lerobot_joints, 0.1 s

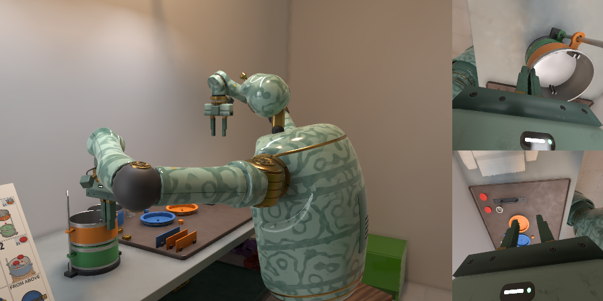R joints 150 59 -102 94 -129 154 64, 464 -354 308, -1 0 -100, -100 -1 1, 36. L joints 116 63 -89 109 -124 122 86, 493 321 126, -1 0 -100, 99 -14 -1, 3. Torso joints 200. Base. Camera -138 1113 462, 36 -92 -14, -93 -36 1
{"right_j1.pos": 150.0, "right_j2.pos": 58.8, "right_j3.pos": -102.2, "right_j4.pos": 94.2, "right_j5.pos": -128.7, "right_j6.pos": 153.5, "right_j7.pos": 63.5, "right_grip.pos": 33, "left_j1.pos": 115.5, "left_j2.pos": 63.1, "left_j3.pos": -89.0, "left_j4.pos": 108.8, "left_j5.pos": -123.8, "left_j6.pos": 122.0, "left_j7.pos": 86.0, "left_grip.pos": 3, "t1.pos": 200.4, "forward.pos": 0.0, "left.pos": 0.0, "turn_left.pos": 0.0}

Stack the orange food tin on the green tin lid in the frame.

{"right_j1.pos": 150.0, "right_j2.pos": 58.7, "right_j3.pos": -102.2, "right_j4.pos": 94.1, "right_j5.pos": -128.7, "right_j6.pos": 153.5, "right_j7.pos": 63.5, "right_grip.pos": 33, "left_j1.pos": 115.4, "left_j2.pos": 63.1, "left_j3.pos": -89.0, "left_j4.pos": 108.9, "left_j5.pos": -123.8, "left_j6.pos": 121.9, "left_j7.pos": 86.1, "left_grip.pos": 16, "t1.pos": 200.4, "forward.pos": 0.0, "left.pos": -0.1, "turn_left.pos": 0.0}
